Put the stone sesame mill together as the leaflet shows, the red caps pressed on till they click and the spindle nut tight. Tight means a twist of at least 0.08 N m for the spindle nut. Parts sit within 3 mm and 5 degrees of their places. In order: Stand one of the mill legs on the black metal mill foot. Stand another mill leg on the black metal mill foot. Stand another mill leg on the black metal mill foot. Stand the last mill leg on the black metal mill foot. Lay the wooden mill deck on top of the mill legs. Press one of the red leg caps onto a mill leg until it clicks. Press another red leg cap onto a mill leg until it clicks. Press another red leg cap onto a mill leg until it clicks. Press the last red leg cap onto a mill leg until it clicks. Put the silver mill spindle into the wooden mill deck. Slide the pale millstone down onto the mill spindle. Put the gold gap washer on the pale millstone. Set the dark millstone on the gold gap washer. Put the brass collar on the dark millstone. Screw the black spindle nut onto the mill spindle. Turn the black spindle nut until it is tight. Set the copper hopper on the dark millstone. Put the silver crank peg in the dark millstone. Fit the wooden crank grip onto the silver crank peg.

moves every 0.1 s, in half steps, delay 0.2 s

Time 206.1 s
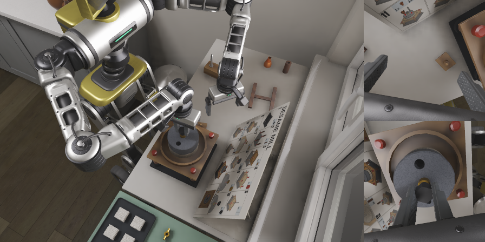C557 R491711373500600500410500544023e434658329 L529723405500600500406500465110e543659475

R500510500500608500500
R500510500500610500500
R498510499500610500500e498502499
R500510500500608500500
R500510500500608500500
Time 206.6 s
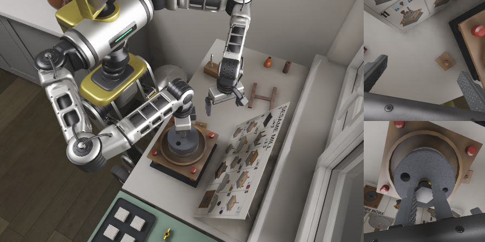C557 R491711373499600500490500599023e434659329 L529723405500600500406500465110e543659475

R500510500500610500500
R500510500500610500500
R500510500500608500500
R500510500500608500500
R500510500500610500500
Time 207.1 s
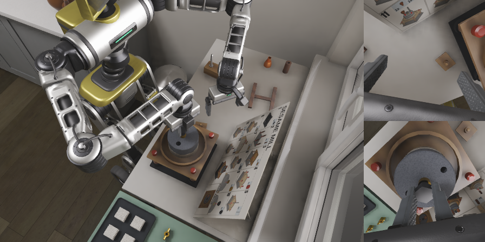C557 R491711373500600500579500561023e434660329 L529723405500600500406500465110e543659475

R500510500500610500500
R500510500500608500500
R500510500500600500500
R500510500500564500500
R500510500500524500500
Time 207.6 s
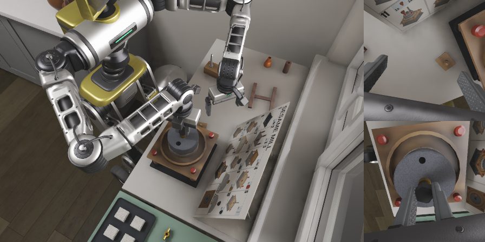C557 R491711373500600500591500458023e434662330 L529723405500600500406500465110e543659475

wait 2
R500506500
R500502500500502500515
R500500500500502500513
R500500500500500500500
hold
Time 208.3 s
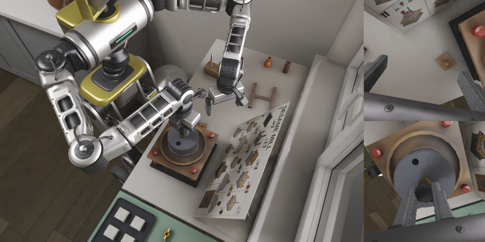C557 R491711373500600500581500441031e434663330 L529723405500600500406500465110e543659475

R500500500500492500500
R500500500500456500500
R500500500500416500500
R500500500500396500500
R500500500500392500500
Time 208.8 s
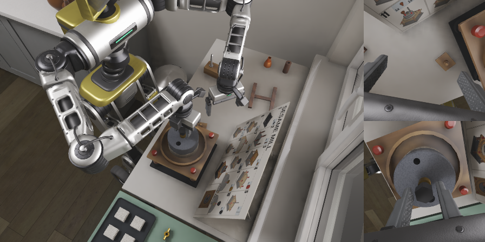C557 R491711373500600500584500446036e434662330 L529723405500600500406500465110e543659475

R498500499500392500500
R498500499500394500500
R499500502500394500500e497490498
R500500500500392500500
R500500500500392500500
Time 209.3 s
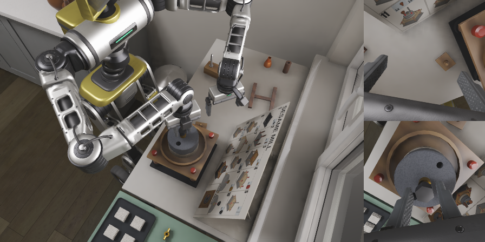C557 R491711373500600500588500548036e434661330 L529723405500600500406500465110e543659475

R500502500500394500500
R500500500501394498500
R498500499500392500500
R498500499500392500500
R501500498500392500500
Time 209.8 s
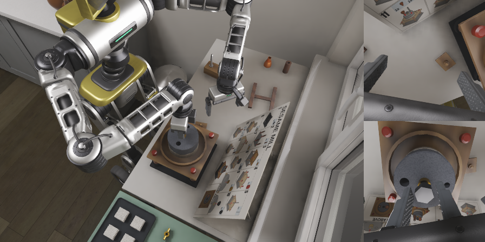C557 R491711373500600500517500599036e434659329 L529724405500600500406500465110e543659475

R501500498500394500500
R500500500500394500500
R500500500500392500500
R500500500500392500500
R500500500500392500500
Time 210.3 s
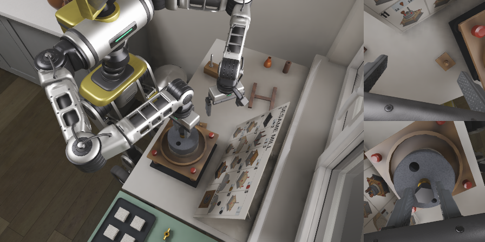C557 R491711373500600500419500559036e434659329 L529723405500600500406500465110e543659475

R500500500500392500500
R502500501500394500500
R502500501500394500500
R500500500500392500500e498492499
R500500500500392500500
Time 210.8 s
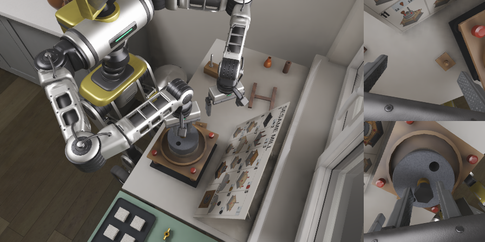C557 R491711373500600500407500463036e434658329 L529723405500600500406500465110e543659475

R500500500500394500500
R500502500500400500500
R500500500500438500500
R500500500500478500500
hold
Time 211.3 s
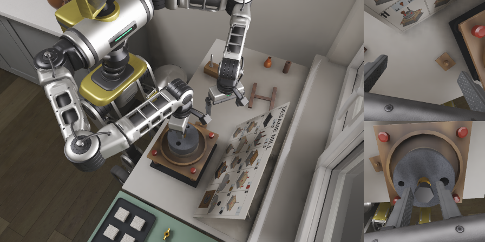C557 R491711373500600500480500402036e434657329 L529724405500600500406500465110e543659475

R502500501499500502464
hold
R500500500
hold
hold
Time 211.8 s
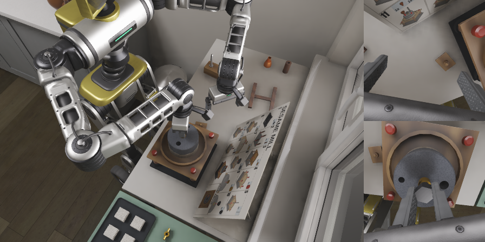C557 R491711373500600500490499401023e434656329 L529723405500600500406500465110e543659475

R500504500
R500508500500508500500
R498510499500544500500
R498510499500584500500
R498510499500604500500
R498510499500610500500
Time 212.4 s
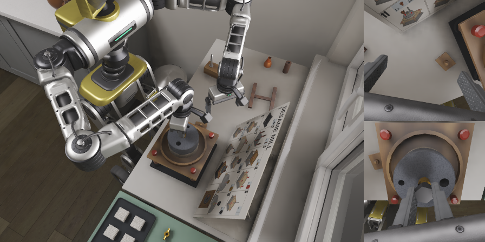C557 R491711373500600500468499405023e434657329 L529723405500600500406500465110e543658475

R498510499500610500500e498504499
R498510499500608500500e498502499
R498510499500608500500
R498510499500610500500
R498510499500610500500
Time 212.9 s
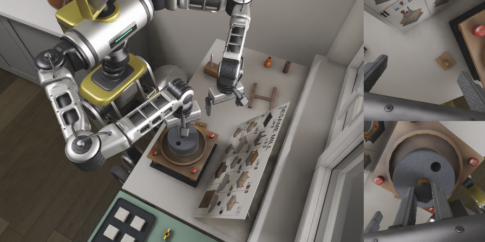C557 R491711373500600500406500467023e434657329 L529724405500600500406500465110e543659475

R498510499500608500500
R498510499500608500500
R498510499500610500500
R498510499500610500500
R500510500500608500500
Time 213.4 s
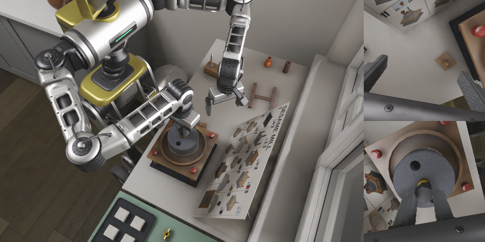C557 R491711373500600500428500569023e434659329 L529723405500600500406500465110e543659475

R500510500500608500500
R500510500500610500500
R500510500500610500500e500502500
R500510500500608500500e500502500
R500510500500608500500
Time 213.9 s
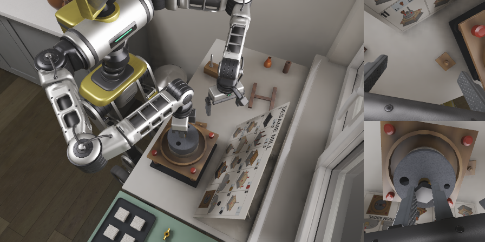C557 R491711373500600500521500598023e434661330 L529723405500600500406500465110e543659475

R500510500500610500500
R500510500500610500500
R500510500500608500500
R500510500500608500500
R500510500500610500500
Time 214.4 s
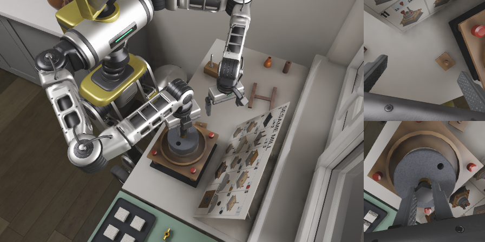C557 R491711373500600500594500535023e434662330 L529723405500600500406500465110e543659475

R500510500500610500500
R500510500500602500500
R500510500500564500500
hold
hold
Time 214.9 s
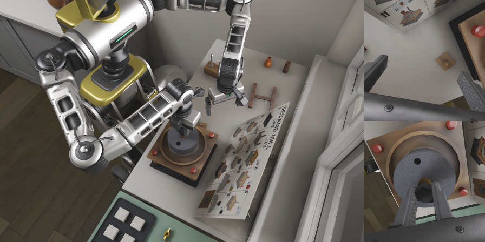C557 R491711373500600500583500444023e434664330 L529723405500600500406500465110e543659475

hold
R500504500
R500500500500500500515
R500500500500500500513
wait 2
R500500500500494500500
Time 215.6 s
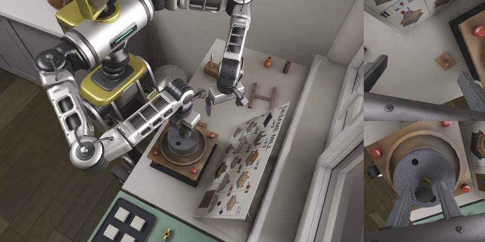C557 R491711373500600500580500441038e434664330 L529724405500600500406500465110e543659475

R500500500500456500500
R500500500500416500500
R500500500500396500500
R498500499500392500500
R498500499500392500500
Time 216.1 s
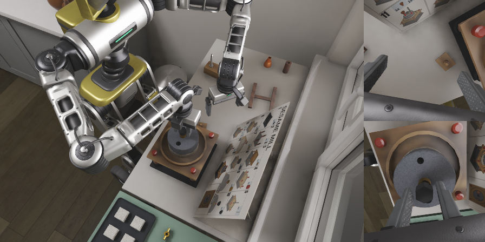C557 R491711373500600500595500469036e434664330 L529723405500600500406500465110e543659475

R500500500500394500500
R500500500500394500500
R500500500500392500500
R500500500500392500500
R500500500500394500500e497490498
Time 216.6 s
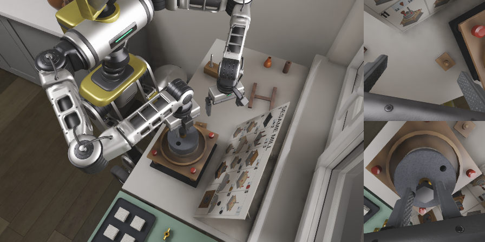C557 R491711373500600500577500564036e434662330 L529723405500600500406500465110e543659475

R500500500500394500500
R500500500500392500500
R500502500500392500500
R500500500500392500500
R498500499500394500500
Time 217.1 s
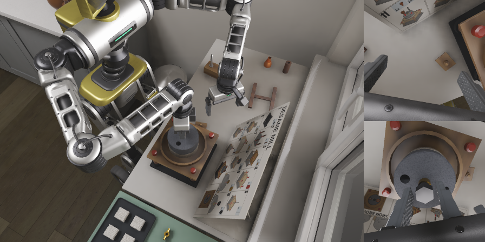C557 R491711373500600500497500600036e434660330 L529723405500600500406500465110e543659475

R498500499500394500500
R501500498500392500500
R503500500500392500500
R502500501500394500500
R500500500500394500500
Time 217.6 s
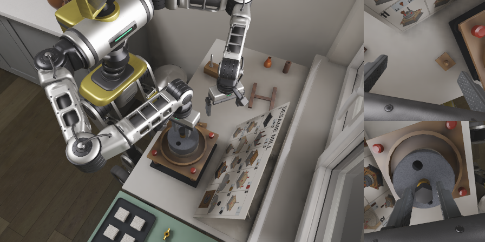C557 R491711373500600500409500542036e434659329 L529723405500600500406500465110e543659475

R500500500500392500500
R500500500500392500500
R500500500500392500500
R500500500500394500500
R500500500500394500500
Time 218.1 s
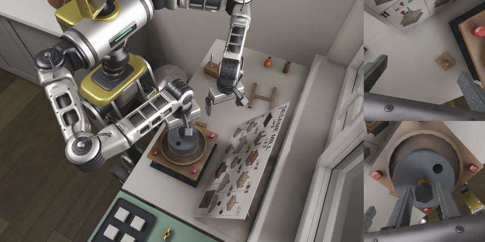C557 R491711373500600500416500446036e434658329 L529723405500600500406500465110e543659475

R500500500500400500500
R500500500500436500500
hold
hold
R500500500500500500464
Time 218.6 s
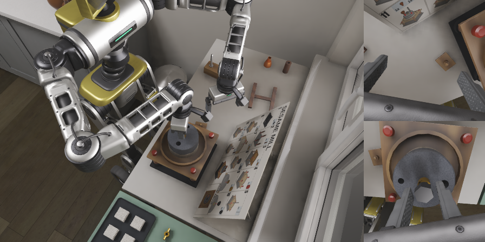C557 R491711373500600500487500401036e434657329 L529723405500600500406500465110e543659475

hold
hold
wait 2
R500506500
R500510500500508500500
R501510498500542500500
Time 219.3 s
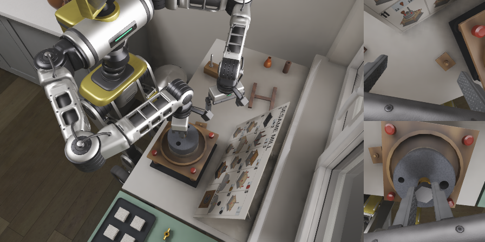C557 R491711373500600500489500401023e434657329 L529723405500600500406500465110e543659475

R501510498500578500500
R500510500500594500500e498504499
R498510499500598500500e500502500
R500510497500598500500
R500510497502598501500
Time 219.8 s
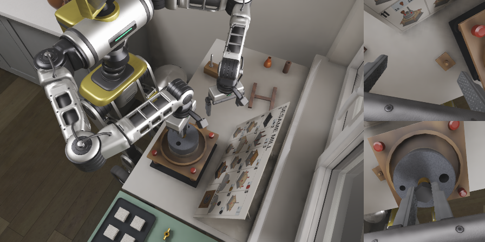C557 R491711373500600500452500412023e434658329 L529723405500600500406500465110e543659475

R498510499500600500500
R498510499500600500500
R498510499500600500500
R498510499500600500500
R498510499500598500500
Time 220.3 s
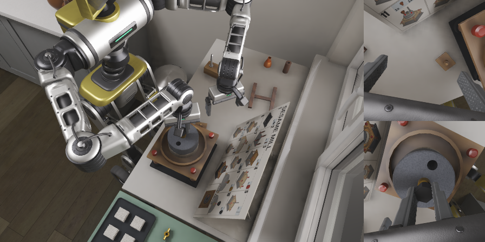C557 R491711373500600500400500493023e434659329 L529723405500600500406500465110e543659475

R498510499500598500500
R498510499500598500500
R498510499500600500500
R498510499500600500500e500502500
R498512499500592500500
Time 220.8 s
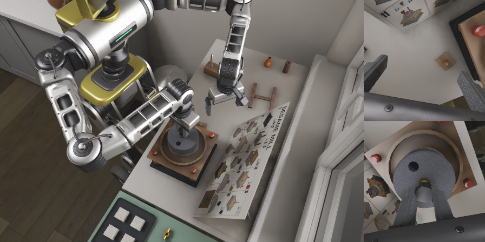C557 R491711373500600500434500575023e434660329 L529723405500600500406500465110e543659475

R498522499500558500500
R498530499500530500500
R497532500502548501500
R497530500502580501500
R497526500500598503500
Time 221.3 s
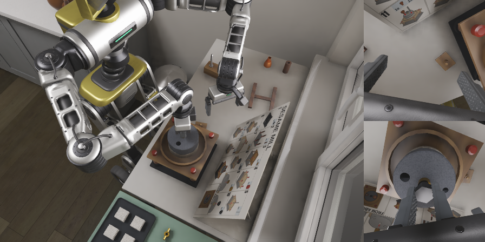C557 R491711373501600499490501600024e434661329 L529723405500600500406500465110e543659475

R497522500500604503500
R497522500503604502500
R497522500503604502500
R497522500502604501500
R499522502500604503500
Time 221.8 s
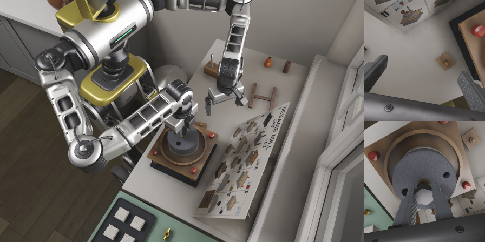C557 R491713373501600499570500571023e434663330 L529723405500600500406500465110e543659475

R499522502502604501500
R499522502502604501500
R498522499502604501500
R498522499502598501500
R500522500502562501500
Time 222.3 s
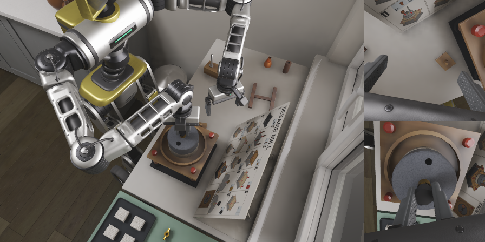C557 R491713373501600499599499483023e434666330 L529723405500600500406500465110e543659475

R500522500502524501500
hold
hold
R498504499
R498492499
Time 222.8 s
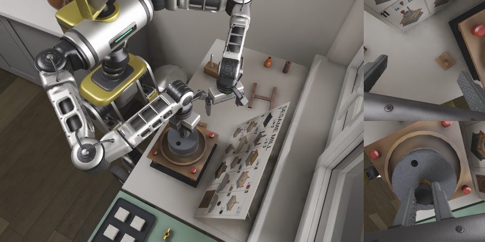C557 R491713373500600500581500441023e434668331 L529723405500600500406500465110e543659475

R500488500
R500488500500500500515
hold
hold
hold
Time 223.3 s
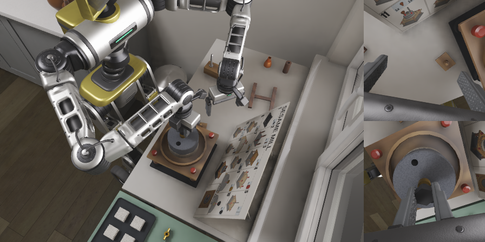C557 R491711373500600500580500440028e434667331 L529723405500600500406500465110e543659475

R499496502 L503502505500498500460
R499474502 L519504528500490500460
R499450494 L538508552500482500460
R494454459 L552510574500476500468
R489472423 L559510584500472500500
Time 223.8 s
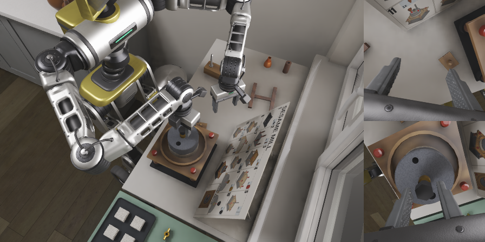C557 R491707373500600500580500440038e434666330 L532724409500600500408500460062e543659478

R487494413 L559510587500472500500e489492585
R488508425 L561512588502472501500e484492582
R493510457 L562512589502472501500e482492572
R498506486 L562512589500470500500
R500502500 L562510587501470498500
